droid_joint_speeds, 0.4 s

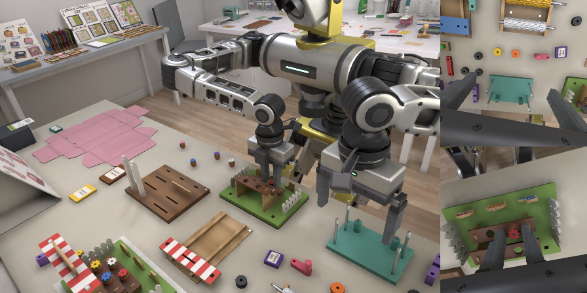R joints 95 3 -100 110 -88 80 -80, 284 60 62, 0 0 -100, -12 99 0, 25. L joints 110 73 -92 110 -79 104 -142, 380 344 197, 0 0 -100, 0 -100 0, 110. Torso joints 297. Base. Camera 770 544 617, -48 -69 -54, -77 63 -12

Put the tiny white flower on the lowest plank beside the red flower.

[0.17, 0.42, 0.11, 0.43, 0.13, 0.07, -0.17, 0.69, 0.00, 0.00, 0.00, 0.00, 0.00, 0.00, 0.00, 0.00, 0.000, 0.000, 0.000, 0.000]
